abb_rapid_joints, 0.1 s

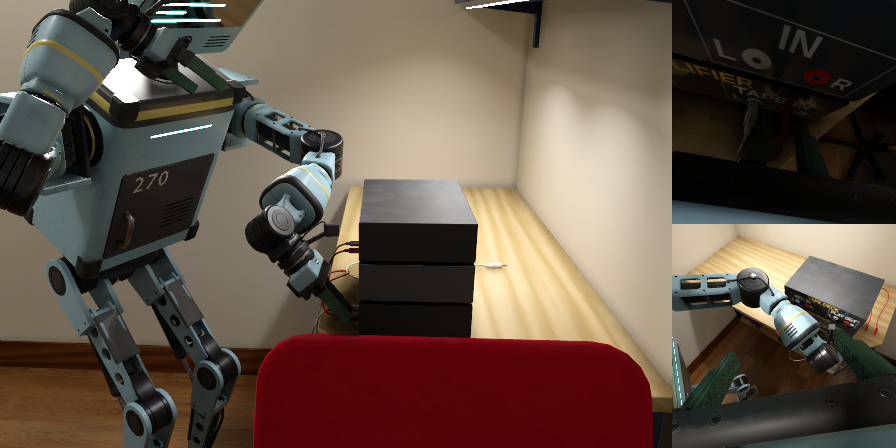R joints 116 42 -29 130 -74 90 20, 353 -106 447, 32 70 -63, 94 -33 12, 110. L joints 106 -4 -101 73 -138 89 115, 600 -30 36, 60 27 -75, 49 -87 8, 26. Torso joints 390. Base. Camera 1164 -887 551, -53 78 -32, 83 56 -1
T_ROB_R: MoveAbsJ [115.8,41.6,-29.2,130.4,-74.5,89.8,20.4], vmax, fine, tool0;
T_ROB_R: g_MoveTo 110.0;
T_ROB_L: MoveAbsJ [106.3,-3.9,-101.1,72.9,-138.4,88.8,115.4], vmax, fine, tool0;
T_ROB_L: g_MoveTo 25.7;
Set_torso [389.8];
Set_base [0.0,0.0,0.0];

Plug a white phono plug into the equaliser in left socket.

T_ROB_L: MoveAbsJ [106.9,-4.5,-100.5,75.7,-137.9,91.7,117.0], vmax, fine, tool0;
Set_base [0.1,0.1,0.0];
